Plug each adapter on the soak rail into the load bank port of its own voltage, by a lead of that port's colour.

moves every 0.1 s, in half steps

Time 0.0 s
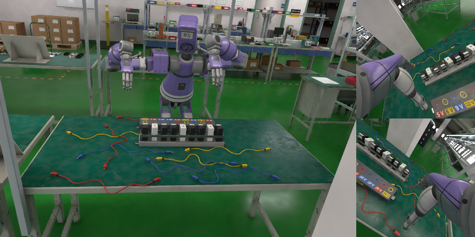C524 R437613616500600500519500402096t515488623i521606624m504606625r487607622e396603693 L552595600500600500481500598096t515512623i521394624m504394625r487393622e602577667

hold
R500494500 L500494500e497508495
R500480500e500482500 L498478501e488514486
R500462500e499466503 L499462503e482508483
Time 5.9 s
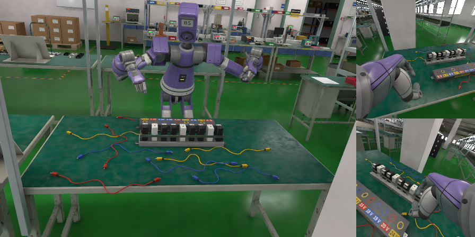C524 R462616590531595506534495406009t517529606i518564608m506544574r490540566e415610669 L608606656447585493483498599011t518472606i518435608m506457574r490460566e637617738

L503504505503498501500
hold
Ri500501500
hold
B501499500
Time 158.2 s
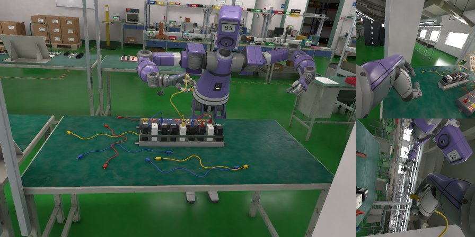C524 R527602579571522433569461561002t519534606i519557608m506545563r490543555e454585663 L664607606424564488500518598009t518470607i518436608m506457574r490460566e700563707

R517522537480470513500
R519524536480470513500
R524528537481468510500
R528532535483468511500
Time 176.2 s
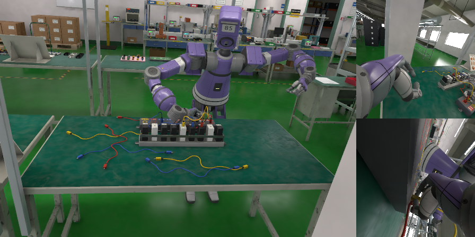C524 R550659607593538496506495600001t517535606i519558609m506544564r490542557e468604634 L664607606424564488500518598009t518470607i518436608m506457574r490460566e700564707

R499508498
R499510498m500501499r499501499
R498510497
R498512497
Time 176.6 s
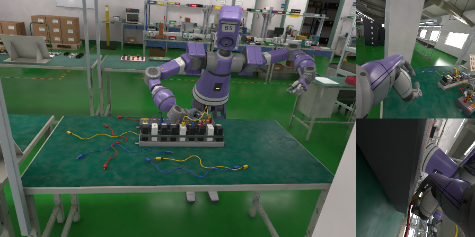C524 R550659607593537497506495600001t516535606i519558609m506545563r489543556e469604634 L664607606424564488500518598009t518470607i518436608m506457574r490460566e700564707

R499514496
R499514496
hold
hold
R499506498t505516491i504481487
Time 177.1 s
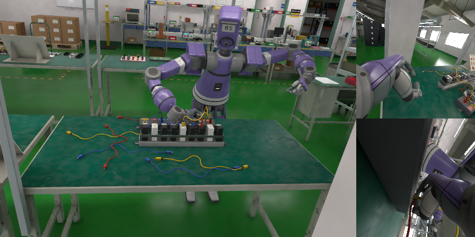C524 R550660607593537497506494600001t514536605i519558609m506545563r489543556e469604634 L664607606424564488500518598009t518470607i518436608m506457574r490460566e700564707

R499502498500500500500t505512494i503485491
R502498499t504508496i502488493
R502494499t504506498i502490495
Rt503504498i502492496
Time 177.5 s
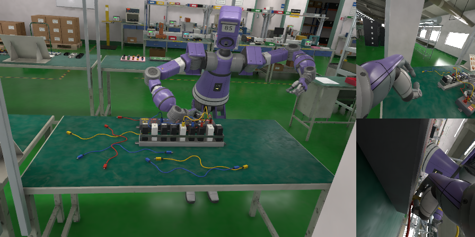C524 R550659607593538497506494600002t516535606i518558609m506545563r489543556e468604634 L664607606424564488500518598009t518470607i518436608m506457574r490460566e700564707

Rt502504499i501494497
Rt501503499m500499501r501500501
Rt501502499i501495497m500499503r501499502
Ri501496498m500499504r500499503
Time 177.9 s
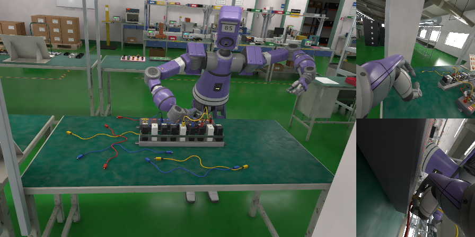C524 R550659607593537496506495600002t517534606i518557609m506544564r490543557e468604634 L664607606424564488500518598009t518470607i518436608m506457574r490460566e700564707

Rm500499504r500499503
Rt500501500m500500504r500499503
Rm500500503r500499503
Ri500497498m500500502
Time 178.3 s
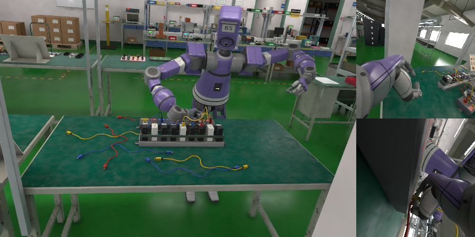C524 R550659607593537497506494600002t517534606i519557609m506544569r490541561e468604634 L664607606424564488500518598009t518470607i518436608m506457574r490460566e700564707

Rt501500500i500499499m500500502r500500502
Rt500498500i499503499m500499503r500499503
Rt500496501i499506499m500499504r500499504
R500500500t500496502i499506499m500500502
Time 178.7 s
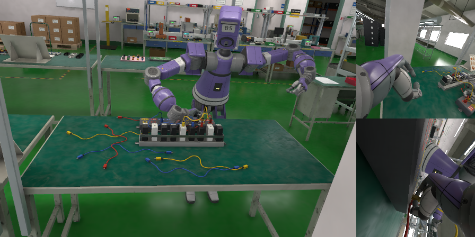C524 R550659607593537496506495600006t517531607i518562608m506543573r490540565e468604634 L664607606424564488500518598009t518470607i518436608m506457574r490460566e700564707

Rt500497500m500501502
R498498501i500501500
R491488501
R484478501
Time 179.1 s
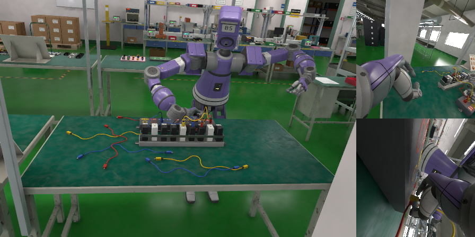C524 R549657607593538496506495600010t517529606i518564608m507544574r490540566e468603635 L664607606424564488500518598009t518470607i518436608m506457574r490460566e700564707

R477470501
R475468502
R479474502t500501500
R488484500
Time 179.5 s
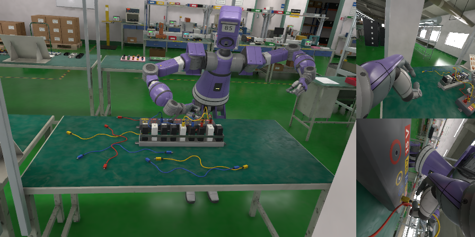C524 R544651607593538496506495600009t517530606i518564608m506544574r490540566e465600638 L664607606424564488500518598009t518470607i518436608m506457574r490460566e700564707

R494492499
hold
hold
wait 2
Le498490497
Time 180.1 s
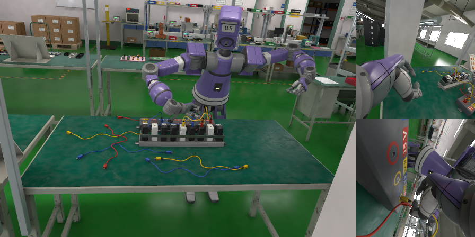C524 R544651607593538497506494600009t517530606i518564608m506544574r490540566e465599638 L664607606424564488500518598009t518470607i518436608m506457574r490460566e700564707

Le493470490
Le490456485
Le488452482
Le486452478
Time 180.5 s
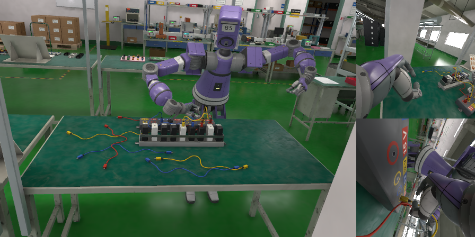C524 R544651607593537497506494600009t517530606i518564608m506544574r490540566e465599638 L664607606424564488500518598009t518470607i518436608m506457574r490460566e698555704

Le484452475
Le480452473
Le477450469
Le476450463
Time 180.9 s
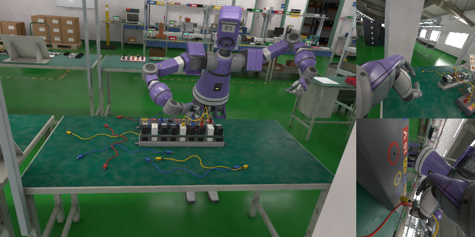C524 R544651607593538497506494600009t517530606i518564608m506544574r490540566e465600638 L664607606424564488500518598009t518470607i518436608m506457574r490460566e693544697

Le473450458
Le471456457
hold
hold
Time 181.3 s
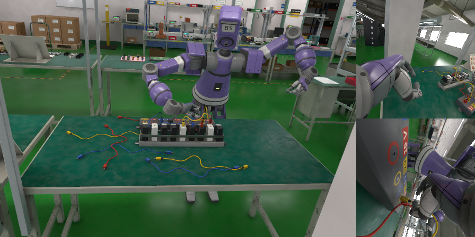C524 R544651607593537497506494600009t517530606i518564608m506544574r490540566e465599638 L664607606424564488500518598009t518470607i518436608m506457574r490460566e688536690

hold
R488486508 L487496492497496502500t500502500i500498500
R474470515 L472494480493492504500
R460454519501504502500 L454494470492488505500
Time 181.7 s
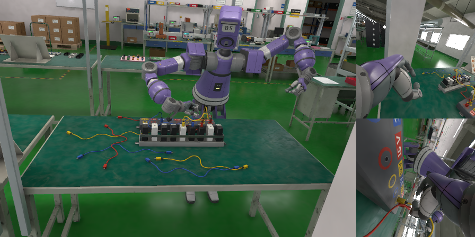C524 R541647609593538496506495600009t517530606i518564608m506544574r490540566e463597641 L661606604423562484497521598011t518471607i518435608m506457574r490460566e690537691

R450442523505506504500 L443498464492484505500e526538514
R440430525507512507500 L441498465492484503500e530550514
R435424521509518511500 L448502472494488502500e534560511
R441426515512524511500 L461502480497492502500
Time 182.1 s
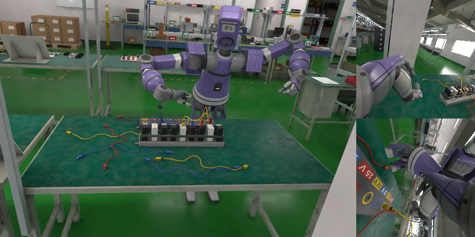C524 R528633613590543489516491598009t517530606i518564608m506544574r490540566e456589656 L649606596424559473486526596011t518471607i518434608m506457574r490460566e696547693

R451436509515528512500 L477502487
R460446500519530511500 L488500493
R466454496519530511500 L496500498500498500500
R474464493520530508500
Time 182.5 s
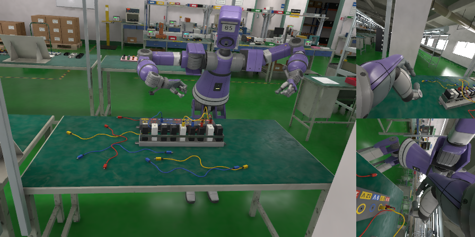C524 R519621613581553477538481590009t517530606i518564608m506544574r490540566e453583669 L645606594424559471484526595011t518471607i518434608m506457574r490460566e698553694

R479468490519532507500
R484472487520530506500
R487476487520530506500
R490478485522530505500
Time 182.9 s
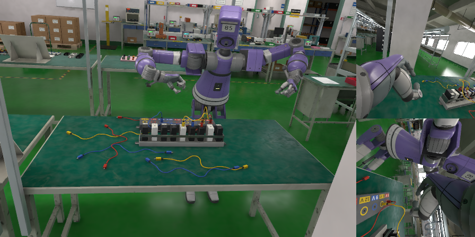C524 R514615611571562467560471575009t517530606i518564608m506544574r490540566e453580675 L645606594424558471483526595011t518471607i518434608m506457574r490460566e698553694

R490480485523530502500e499502517
R492482484523530502500
R493484483523530502500
R496488483524528501500
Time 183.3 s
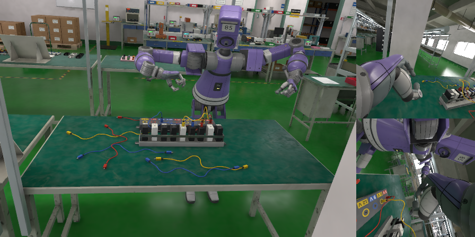C524 R512611607562569464575461553009t517530606i518564608m506544574r490540566e453580679 L645606594424558471483526595011t518471607i518434608m506457574r490460566e699553694

R498488482525528498500
R498488482525528498500
R500488481528528499500
R500490481528526499500
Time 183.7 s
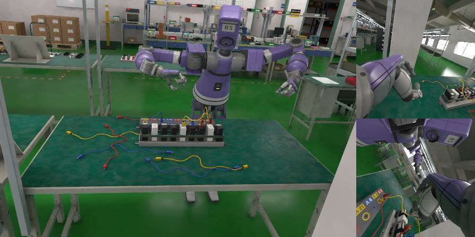C524 R512609603555576466583452527009t517530606i518564608m506544574r490540566e453579680 L645606594424558471483526595011t518471607i518434608m506457574r490460566e699553694

R501492483527526497500
R502492482527524497500
R502492482529524497500
R501494480529524497500
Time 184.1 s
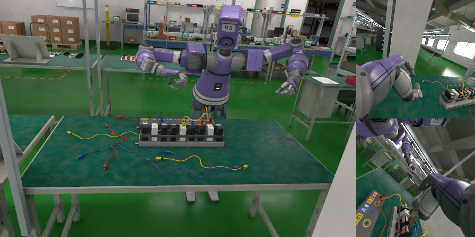C524 R512607599551582473585447500009t517530606i518564608m506544574r490540566e453578680 L645606594424558471483526595011t518471607i518434608m506457574r490460566e698553694

R501494480529522497500
R504494481531522496500
R504496481531522496500
R502496482531520496500
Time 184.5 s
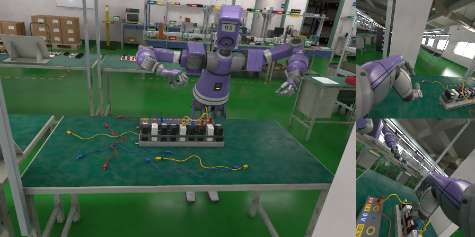C524 R512606595549586485581449473009t517530606i518564608m506544574r490540566e453577677 L645606594424558471483526595011t518471607i518434608m506457574r490460566e698553694

R502496482531520496500
R504498481531520496500
R504498481532518498500
R504498481534516497500
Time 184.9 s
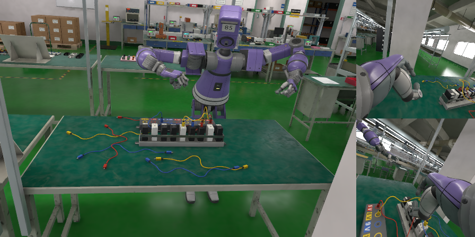C524 R513606591550587499575456450009t517530606i518564608m506544574r490540566e453578673 L645606594424558471483526595011t518471607i518434608m506457574r490460566e698553694

R505500482534516497500
R505500482532516498500
R505500482529514497500
R505500485525510498500
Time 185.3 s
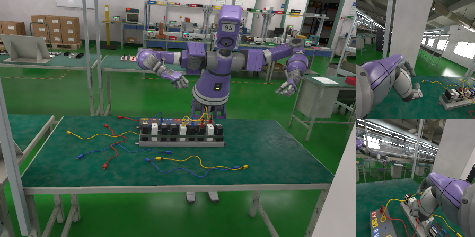C524 R514606588552584515567470432009t517530606i518564608m506544574r490540566e453580666 L645606594424558471483526595011t518471607i518434608m506457574r490460566e698553694

R502500489521508498500
R503502493514506500500
R502502496507504500500
R502500499504502499500
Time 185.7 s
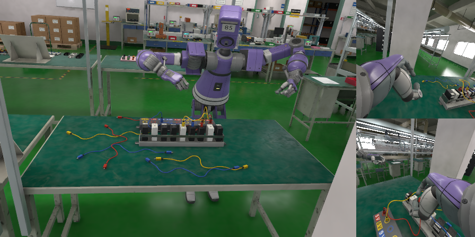C524 R515606587554581522564478426009t517530606i518564608m506544574r490540566e454582663 L645606594424558471483526595011t518471607i518434608m506457574r490460566e698553694

hold
hold
hold
B499498499
B498495497
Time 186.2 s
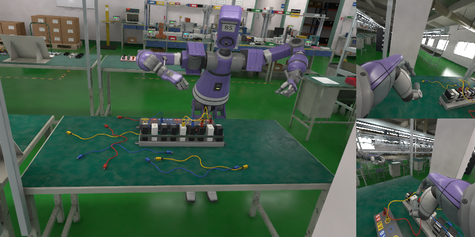C524 R515606587554581522563478426009t517530606i518564608m506544574r490540566e454582663 L645606594424558471484526595011t518471607i518434608m506457574r490460566e698553694

B496491495
B493487493
B491483491
B490481489
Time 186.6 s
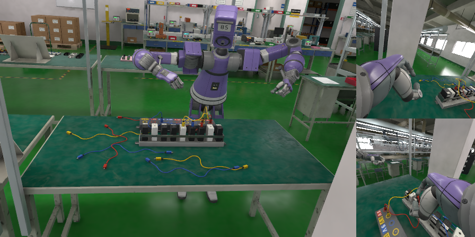C524 R507606590554581521562478424009t517530606i518564608m506544574r490540566e447582668 L637606595424558473486526596011t518471607i518434608m506457574r490460566e692553693

B489478487
B487475486
B485472485
B484469483
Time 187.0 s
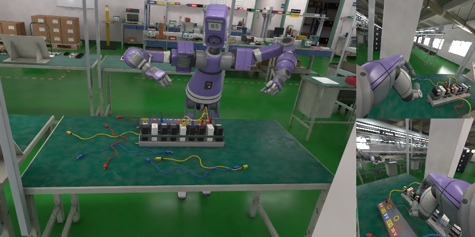C524 R491606598555581519558478422009t517530606i518564608m506544574r490540566e435582678 L622606597422558476490526596011t518471607i518434608m506457574r490460566e681553693

B483467481
B482466481
B481465480
B481464479
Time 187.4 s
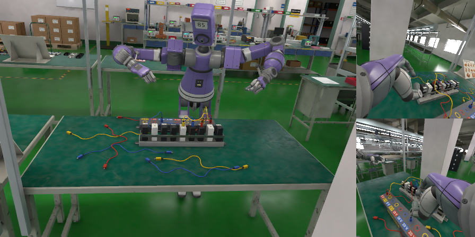C524 R469606610556581515554478418009t517530606i518564608m506544574r490540566e418582693 L599606601421558481495526597011t518471607i518434608m506457574r490460566e664553693

B481464479
B481463479
B481463479
B480463479
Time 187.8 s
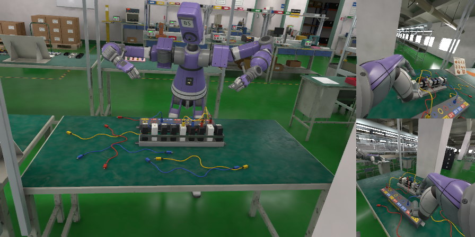C524 R446606624557581512548478415009t517530606i518564608m506544574r490540566e401582710 L576606607420558486502526597011t518471607i518434608m506457574r490460566e647553695

B480463480
B481464480
B483467481
B483468481
